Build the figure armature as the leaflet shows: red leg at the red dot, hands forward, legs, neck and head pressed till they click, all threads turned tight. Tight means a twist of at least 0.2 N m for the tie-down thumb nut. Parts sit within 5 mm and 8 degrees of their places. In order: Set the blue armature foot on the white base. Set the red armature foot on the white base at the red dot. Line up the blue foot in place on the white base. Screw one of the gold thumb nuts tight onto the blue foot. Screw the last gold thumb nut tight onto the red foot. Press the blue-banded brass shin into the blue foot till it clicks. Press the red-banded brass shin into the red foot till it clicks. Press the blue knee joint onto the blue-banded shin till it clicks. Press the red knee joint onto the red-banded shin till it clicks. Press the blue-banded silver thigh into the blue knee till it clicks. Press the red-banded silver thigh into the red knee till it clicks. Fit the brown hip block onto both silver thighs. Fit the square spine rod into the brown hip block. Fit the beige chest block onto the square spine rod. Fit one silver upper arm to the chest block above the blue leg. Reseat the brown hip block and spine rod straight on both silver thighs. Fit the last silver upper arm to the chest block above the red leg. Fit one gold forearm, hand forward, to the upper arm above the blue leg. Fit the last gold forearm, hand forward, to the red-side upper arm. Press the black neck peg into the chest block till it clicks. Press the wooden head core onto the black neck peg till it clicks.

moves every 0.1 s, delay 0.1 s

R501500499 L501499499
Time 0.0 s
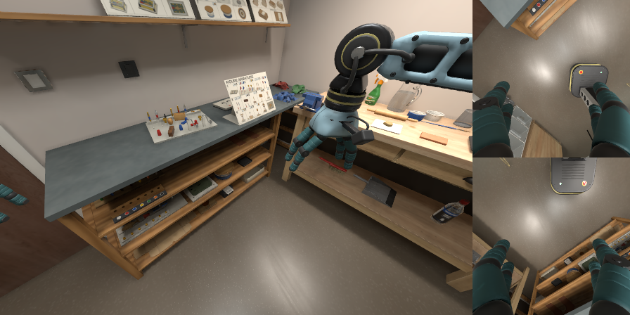C539 R548566324500600500400500494112t519434631i519566631m481566631r481434631e601518270 L376569292500600500600500506112t519566631i519434631m481434631r481566631e380530217 E497539

R501498499 L501497499
R501493499e500493501 L501492499e500493501
R501485499e500485500 L501485499e500485500
R501477499e500477500 L501477499e500478500
R501470499e499473500 L501470498e500474501
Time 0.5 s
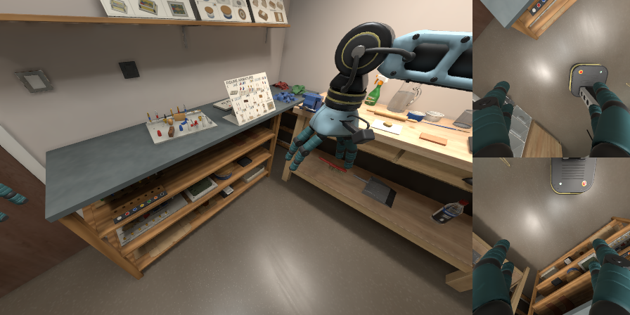C539 R548566324500600500400500494112t519434631i519566631m481566631r481434631e601518269 L376569292500600500600500506112t519566631i519434631m481434631r481566631e380530217 E497539

R501468499e498472500 L501467498e500472501
R501470499e499472500 L501469499e500473501
R501471498e499473500 L501471499e500473501
R501474498e500474500 L501474499e500474501
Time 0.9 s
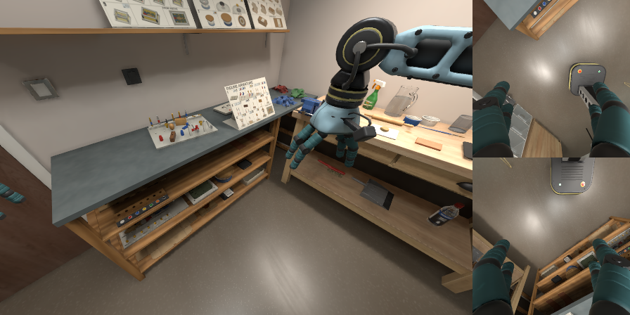C539 R548564324500600500400500494112t519434631i519566631m481566631r481434631e601518269 L376568292500600500600500506112t519566631i519434631m481434631r481566631e380530217 E497539

R500474499e500475501 L501475499e500474500
R501474499e500474501 L501474499e500474501
R501474499e500474501 L501474499e500474500
R501473499e500473500 L501473499e500474501
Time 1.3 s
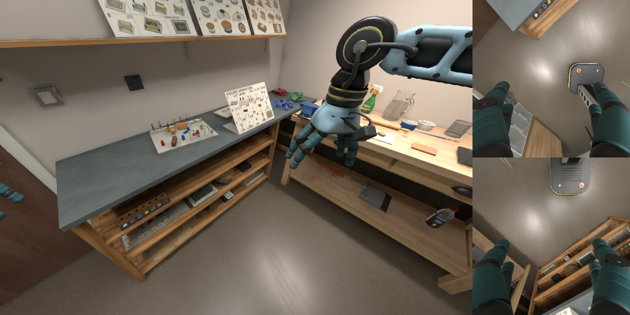C539 R548564324500600500400500494112t519434631i519566631m481566631r481434631e601518269 L376568292500600500600500506112t519566631i519434631m481434631r481566631e380530217 E497539

R501474499e500474500 L501473498e500474500
R501475499e500474500 L501474498e500474500
R501478498e501475501 L500477498e500475500
R501483498e501479501 L501483499e499478500
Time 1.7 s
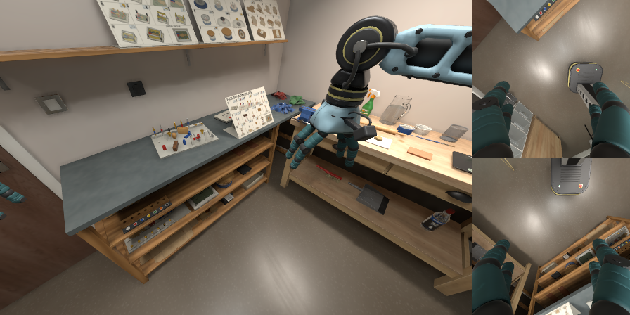C539 R548564324500600500400500494112t519434631i519566631m481566631r481434631e601518269 L376568292500600500600500506112t519566631i519434631m481434631r481566631e380530217 E497539

R501490499 L501490499
hold
hold
hold
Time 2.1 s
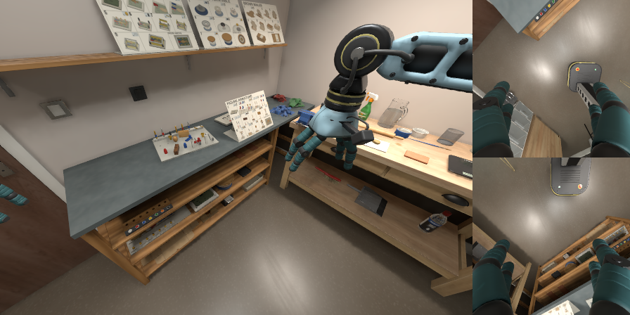C539 R548566324500600500400500494112t519434631i519566631m481566631r481434631e601518270 L376570292500600500600500506112t519566631i519434631m481434631r481566631e380530217 E497539

hold
hold
L496502495500496501500
L491506492500490501500
L482513485499482502500
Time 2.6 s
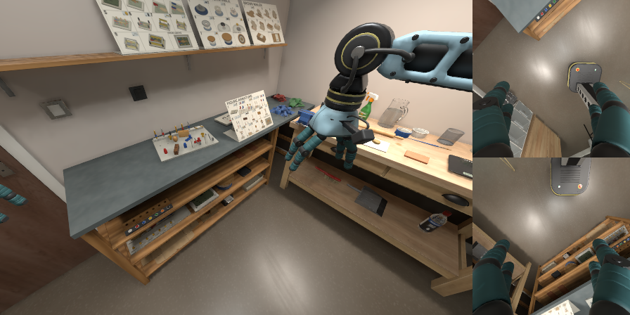C539 R548566324500600500400500494112t519434631i519566631m481566631r481434631e601518269 L375570291500600500600500508112t519566631i519434631m481434631r481566631e380530216 E497539

L475519479498474503500
L466526473498465504500
L461531468498459505500
L457534466498456507500
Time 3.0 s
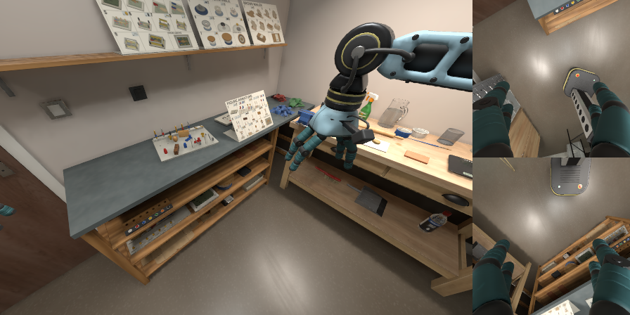C539 R548566324500600500400500494112t519434631i519566631m481566631r481434631e601518269 L365577284497600498592503540112t519566631i519434631m481434631r481566631e382529211 E497539

L455535464498454508500
L455535464499454508500
L454534464500454509500
L454534464501454510500
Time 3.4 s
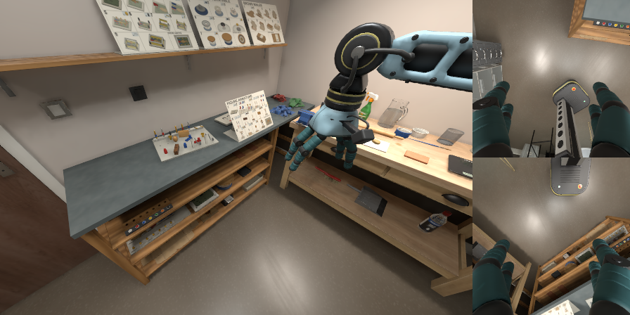C539 R548566324500600500400500494112t519434631i519566631m481566631r481434631e601518270 L350590273492599493558510581112t519566631i519434631m481434631r481566631e385527207 E497539

L454535464501454510500
L455535464502454511500
L455535464502454511500
L455535464503454512500
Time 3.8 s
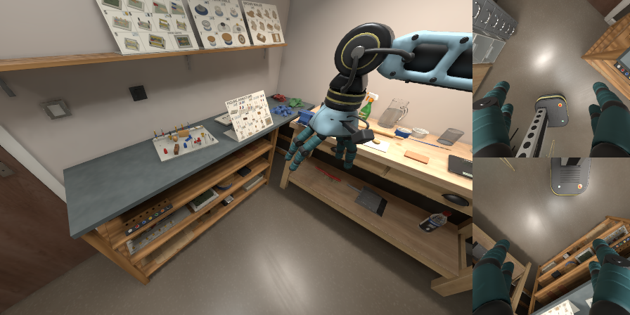C539 R548566324500600500400500494112t519434631i519566631m481566631r481434631e601518270 L334602261487599489506512599112t519566631i519434631m481434631r481566631e385526207 E497539

L456534465503456512500
L459531468504460512500
L465527472503465510500
L474520479503473508500
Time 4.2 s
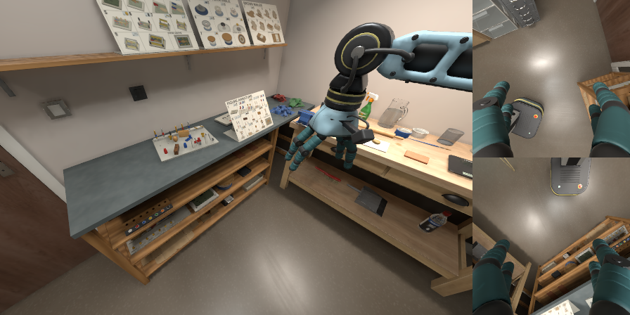C539 R548566324500600500400500494112t519434631i519566631m481566631r481434631e601518270 L319614249482597485455506589112t519566631i519434631m481434631r481566631e382529210 E497539

L482514485502481506500
L490507492501489505500
hold
hold
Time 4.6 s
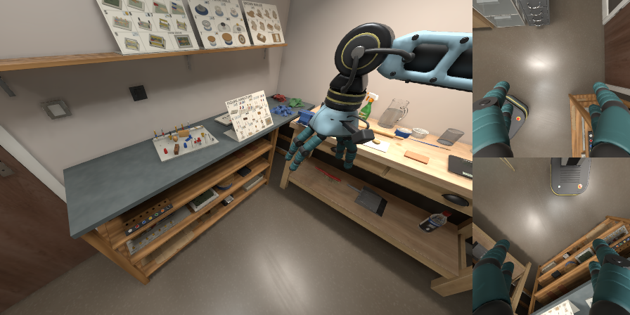C539 R548566324500600500400500494112t519434631i519566631m481566631r481434631e601518270 L312619244479596482436501577112t519566631i519434631m481434631r481566631e380532213 E497539

hold
hold
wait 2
L502499498
hold
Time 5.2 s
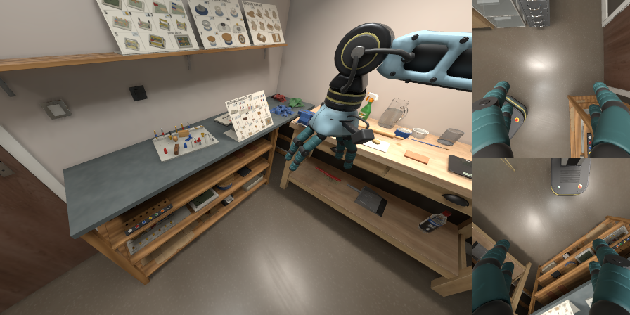C539 R548566324500600500400500494112t519434631i519566631m481566631r481434631e601518270 L312619244479596482436500577112t519566631i519434631m481434631r481566631e380532213 E497539

L502498498
hold
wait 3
R502499499
R505498500501498502500
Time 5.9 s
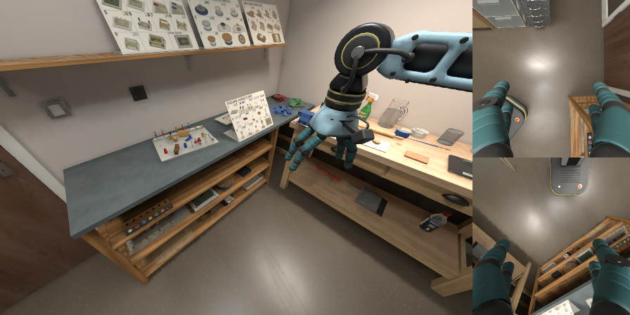C539 R548566324500600500400500494112t519434631i519566631m481566631r481434631e601518270 L312618244479596482436500577112t519566631i519434631m481434631r481566631e380532213 E497539

R510497501502496504500e506501494
R515496503503493506500e510502489
R520494505504490508500e513504486
R525493506505487509500e516507483
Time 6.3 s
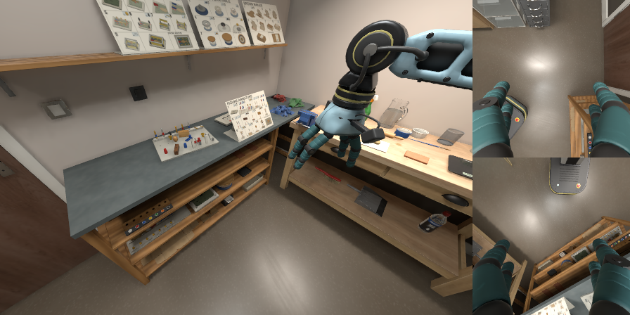C539 R551565326495600502401495489112t519434631i519566631m481566631r481434631e603519268 L312619244479596482436500577112t519566631i519434631m481434631r481566631e380532213 E497539

R529492507507484511500e519510480
R533492507510481513500e521513477
R535492508513478515500e524518474
R537493508516475516500e524523474
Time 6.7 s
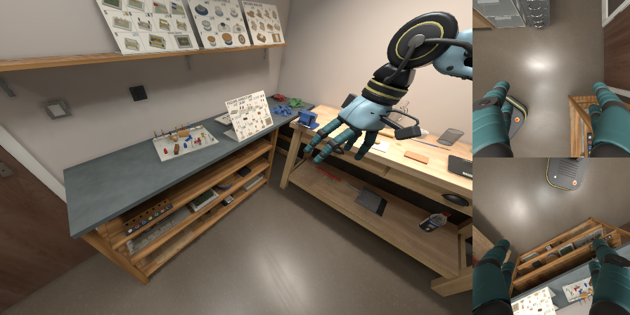C539 R560562329480598508407484468112t519434631i519566631m481566631r481434631e610522261 L312619244479596482436500577112t519566631i519434631m481434631r481566631e380532213 E497539

R537496509520473517500e525529474
R536499509525471517500e524534475
R533502510530469516500e523540477
R528505512535467515500e520545481
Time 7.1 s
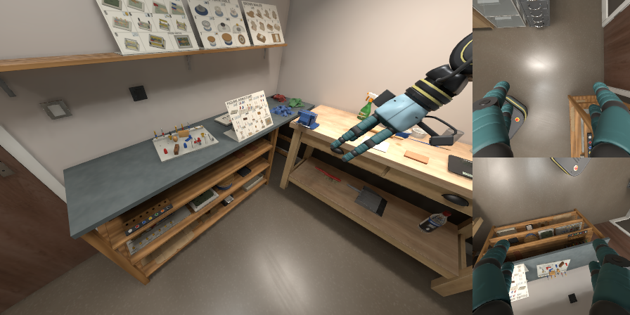C539 R572561332455587521427478436112t519434631i519566631m481566631r481434631e618532252 L312619244479596482436500577112t519566631i519434631m481434631r481566631e380532213 E497539

R521508514540467514500e517550487
R513511517544467513500e513555494
R502512520548468512500e508557502
R491513524552469510500e503558510
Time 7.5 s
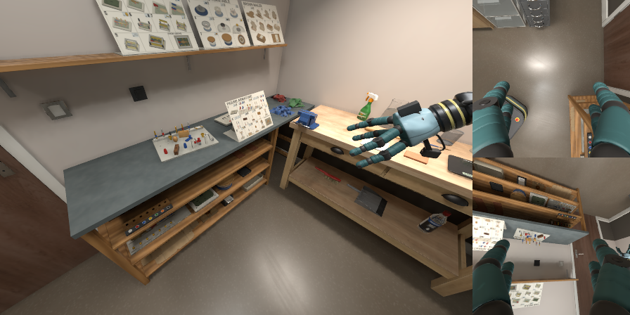C539 R578563338430563534460506408112t519434631i519566631m481566631r481434631e625549247 L312619244479596482436500577112t519566631i519434631m481434631r481566631e379532213 E497539

R478512527555472508500e497556517
R465510530558475507500e491554526
R454514538559479504500e483554535
R443526548558486500500e474554544
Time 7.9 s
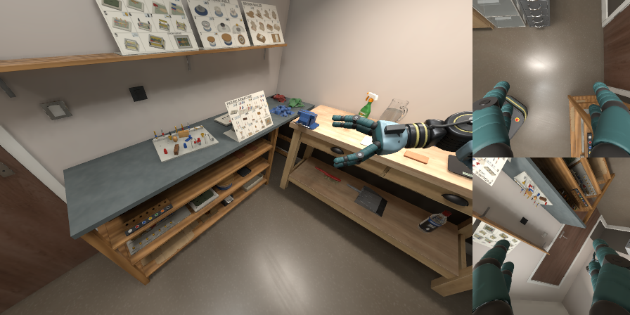C539 R569567348413531538488561422112t519434631i519566631m481566631r481434631e624568252 L312619244478596482436500577112t519566631i519434631m481434631r481566631e379532213 E497539

R428538555557491496500e464552551
R411542555556494492500e455546553
R395538547555495487500e448536554
R382530534555495484500e443526552
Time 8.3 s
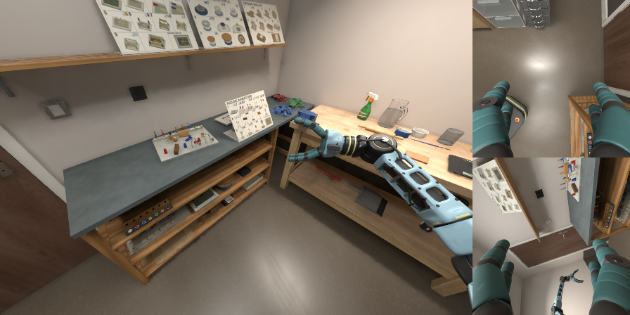C539 R544578366408508538499597476112t519434631i519566631m481566631r481434631e613586269 L312618244478596482436500577112t519566631i519434631m481434631r481566631e379532213 E497539

R374522520555494482500e440517548
R372514506555493481500e439508544
R375507494554492480500e439501539
R382502484553492481500e441495533
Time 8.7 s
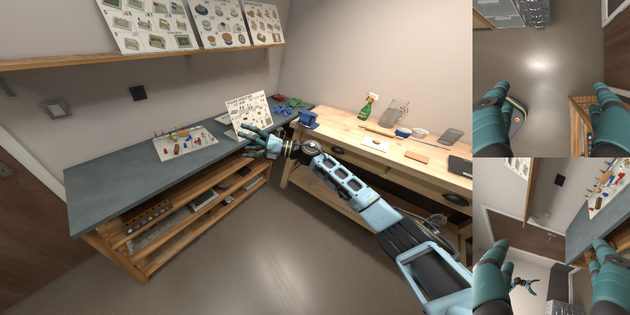C539 R501585373406503533517590541112t519434631i519566631m481566631r481434631e592593286 L312619244478596482436500577112t519566631i519434631m481434631r481566631e380532213 E497539

R393499477551492482500e445491527 L502499499
R405497473548492484500e449488522
R417496471543493486500e454487517
R430495471538493488500e460487513
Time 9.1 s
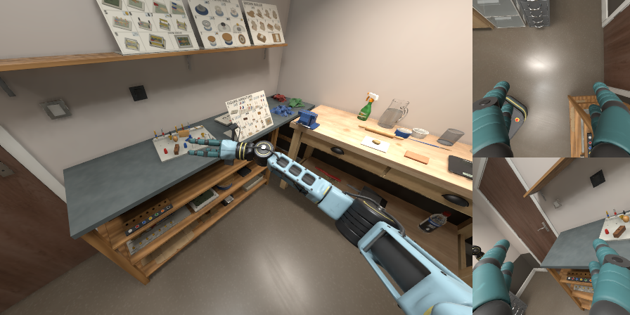C539 R464585365403505525525546585112t519434631i519566631m481566631r481434631e573591296 L313619244478596482436500577112t519566631i519434631m481434631r481566631e380532213 E497539

R444496473533494490500e467488509
R458497477527495492500e474490506
R471498482519497495500e481492504
R483498488512498497500
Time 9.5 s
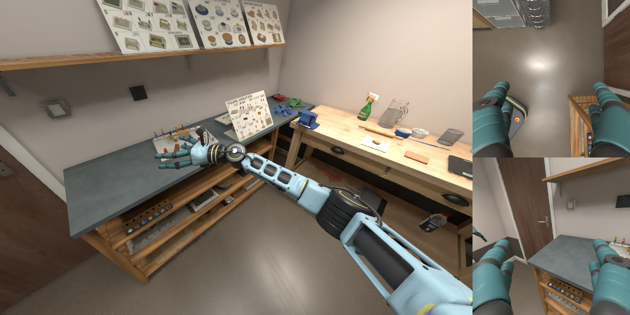C539 R444584356402508521521508597112t519434631i519566631m481566631r481434631e561587300 L313619244478596482436500577112t519566631i519434631m481434631r481566631e381532213 E497539

R493498494
hold
hold
hold
hold
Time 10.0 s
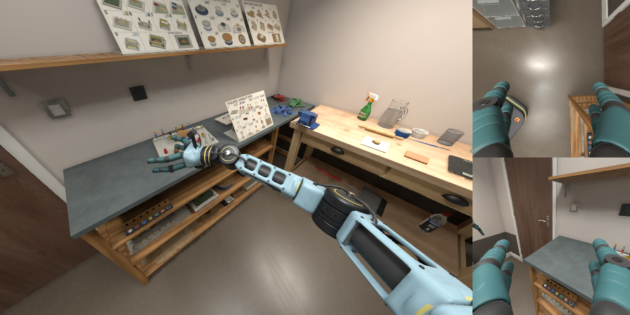C539 R441584355402508520520500598112t519434631i519566631m481566631r481434631e558586301 L313619244479596482436500577112t519566631i519434631m481434631r481566631e380532213 E497539

hold
R502499498
R503498497
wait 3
R501500499
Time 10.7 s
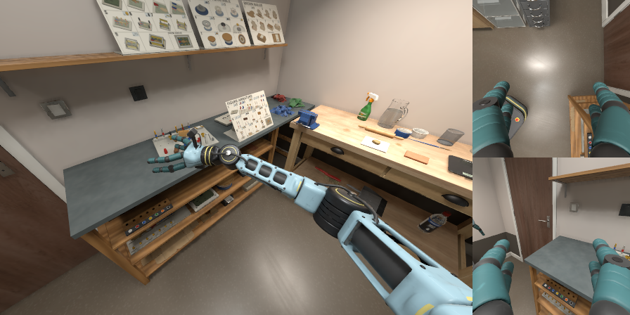C539 R441584354402508520520500598112t519434631i519566631m481566631r481434631e559586301 L313619244478596482436500577112t519566631i519434631m481434631r481566631e380532213 E497539

hold
hold
B503499500
B507498499
B511496499
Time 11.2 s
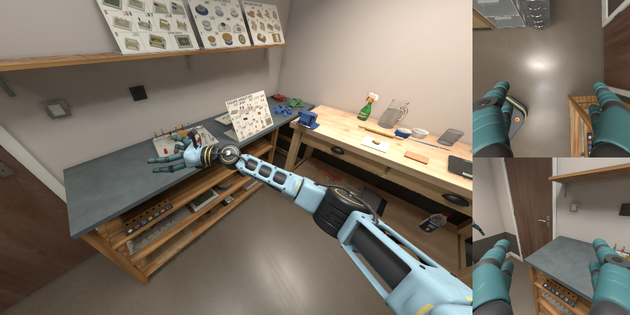C539 R441584354402508520520500598112t519434631i519566631m481566631r481434631e559586301 L313619244479596482436500577112t519566631i519434631m481434631r481566631e381532213 E497539

B514495499
B518494499
B522492498
B526491498
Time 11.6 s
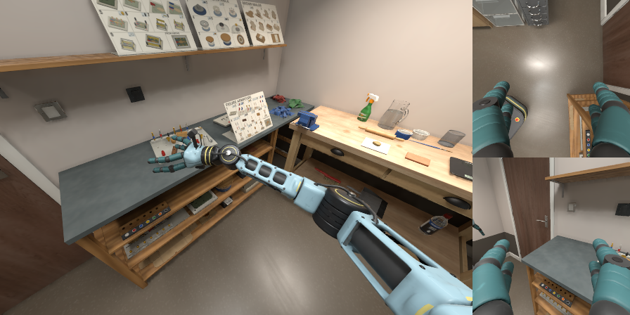C539 R441584355402508520520500598112t519434631i519566631m481566631r481434631e559586301 L313619244478596482436500577112t519566631i519434631m481434631r481566631e380532213 E497539

B529490498
B532489498
B535488497
B538487497
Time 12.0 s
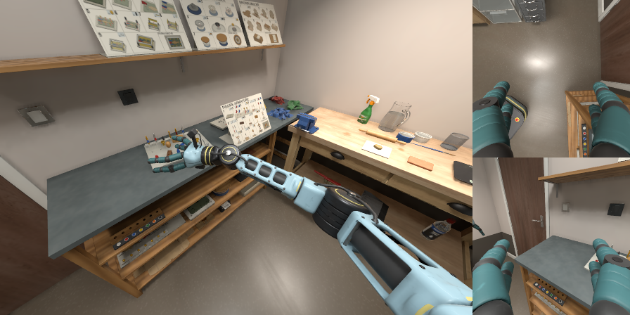C539 R441584355402508520520500598112t519434631i519566631m481566631r481434631e559586301 L313619244479596482436500577112t519566631i519434631m481434631r481566631e381532213 E497539

B541485497
B544484497
B547484496
B550483496
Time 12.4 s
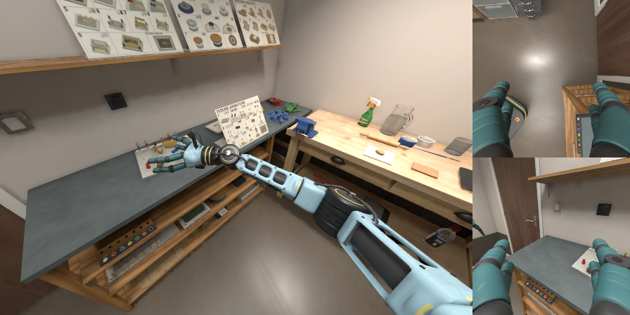C539 R441584354402508520520500598112t519434631i519566631m481566631r481434631e559586301 L313619244479596482436500577112t519566631i519434631m481434631r481566631e381532213 E497539

B552482496
B554481496
B556481495
B558480495
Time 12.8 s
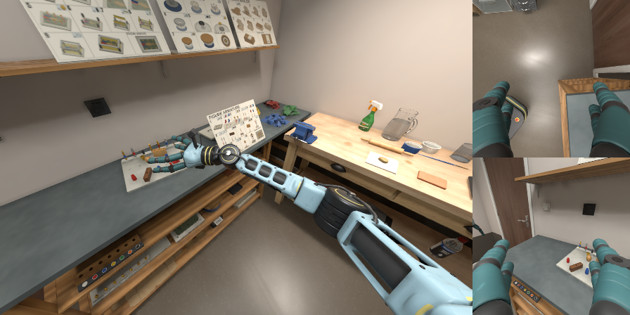C539 R441584354402508520520500598112t519434631i519566631m481566631r481434631e559586301 L313619244479596482436500577112t519566631i519434631m481434631r481566631e381532213 E497539

B559479496
B560479496
B562479495
B563478495
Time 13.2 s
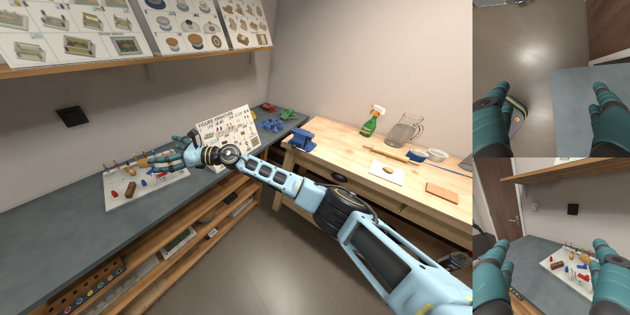C539 R441584354402508520520500598112t519434631i519566631m481566631r481434631e559586301 L313619244478596482436500577112t519566631i519434631m481434631r481566631e380532213 E497539

B563478495
B563478495
B564478495
B564477495
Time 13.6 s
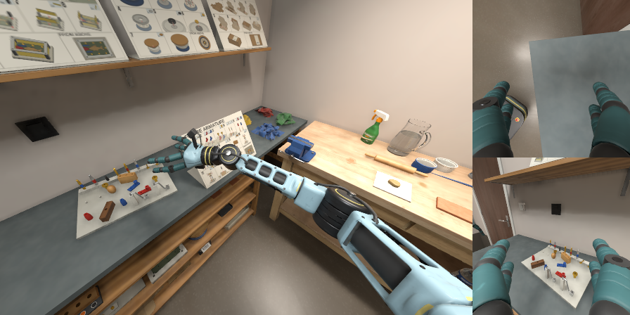C539 R441584354402508520520500598112t519434631i519566631m481566631r481434631e559586301 L313619244479596482436500577112t519566631i519434631m481434631r481566631e380532213 E497539

B564477495
B563478495
B563479495
B562479495
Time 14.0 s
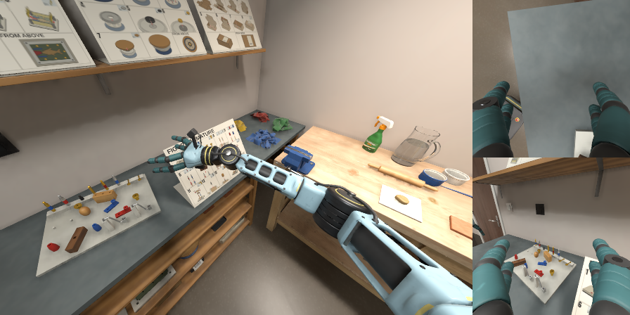C539 R441584354402508520520500598112t519434631i519566631m481566631r481434631e559586300 L313619244478596482436500577112t519566631i519434631m481434631r481566631e380532213 E497539

B560479496
B559479496
B558480496
B556480495
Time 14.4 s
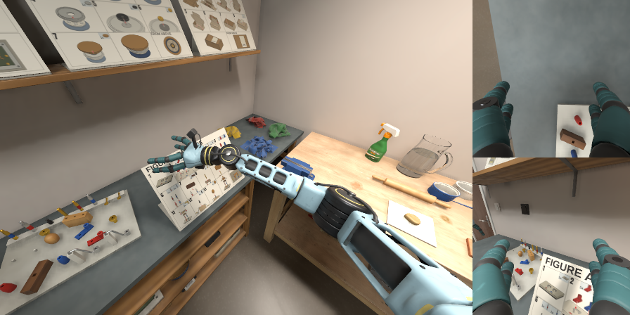C539 R441584354402508520520500598112t519434631i519566631m481566631r481434631e559586300 L313619244479596482436500577112t519566631i519434631m481434631r481566631e381532212 E497539

B554481495
B552482496
B549483497
B547484497
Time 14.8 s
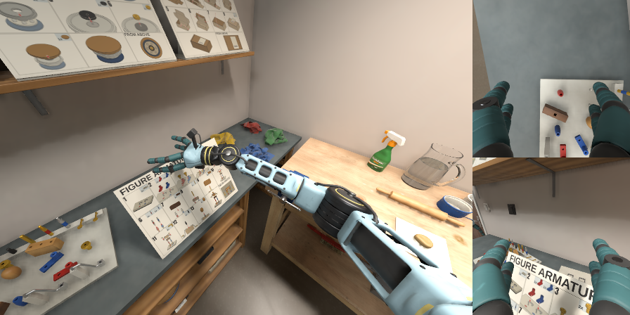C539 R441584354402508520520500598112t519434631i519566631m481566631r481434631e559586300 L313619244478596482436500577112t519566631i519434631m481434631r481566631e380532212 E497539

B544485496
B541485496
B539486497
B536488498
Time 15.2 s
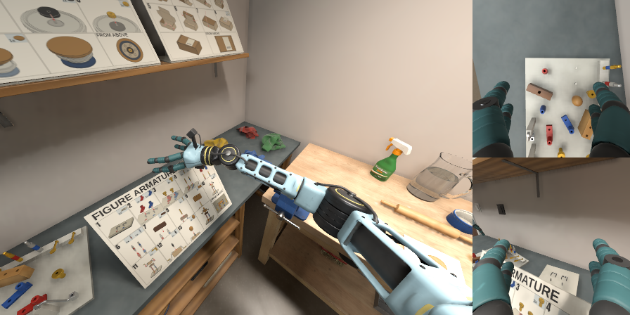C539 R441584354402508520520500598112t519434631i519566631m481566631r481434631e559586300 L313619244479596482436500577112t519566631i519434631m481434631r481566631e381532212 E497539

B532489498
B528490498
B525491498
B522493498
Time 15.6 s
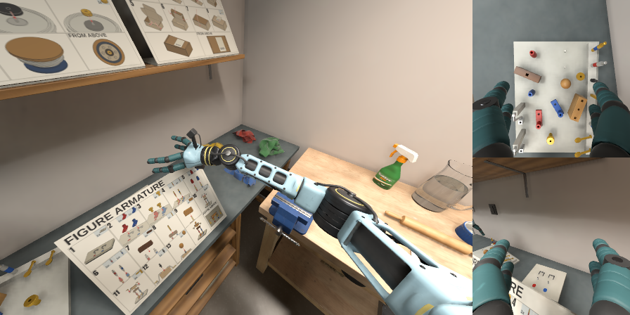C539 R441584354402508520520500598112t519434631i519566631m481566631r481434631e559586300 L313619244479596482436500577112t519566631i519434631m481434631r481566631e380532212 E497539

B519494498
B515495499
B510496500
B506498500
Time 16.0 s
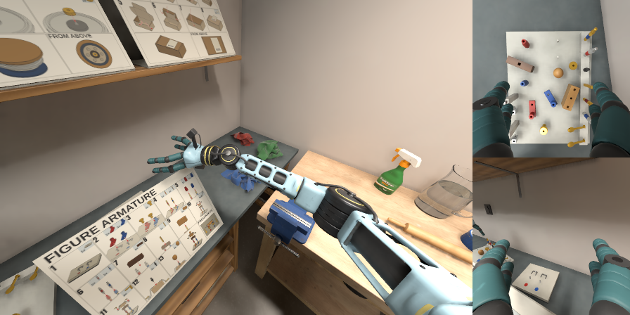C539 R441584354402508520520500598112t519434631i519566631m481566631r481434631e559586300 L313619244478596482436500577112t519566631i519434631m481434631r481566631e380532212 E497539

B503499499
hold
hold
hold
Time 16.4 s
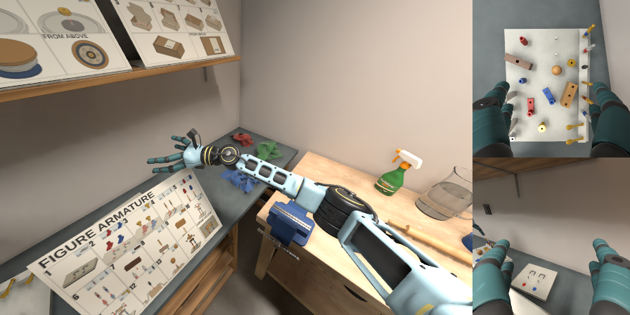C539 R441584354402508520520500598112t519434631i519566631m481566631r481434631e559586301 L313619244479596482436500577112t519566631i519434631m481434631r481566631e380532213 E497539

hold
E511500
E534500
E566500
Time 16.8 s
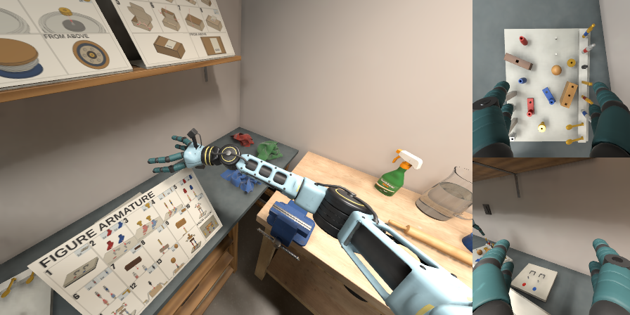C539 R442584355403508521521500598112t519434631i519566631m481566631r481434631e559586300 L313619245478596482437500577112t519566631i519434631m481434631r481566631e380532214 E497539

E598499
E625499
E644499
E653499
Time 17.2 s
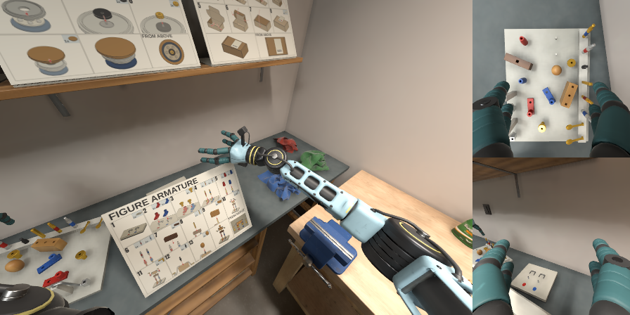C539 R490584367416508554554500584112t519434631i519566631m481566631r481434631e580586275 L330619310473596491468500595112t519566631i519434631m481434631r481566631e382532256 E518539

E651499
E638499
E616499
E586500
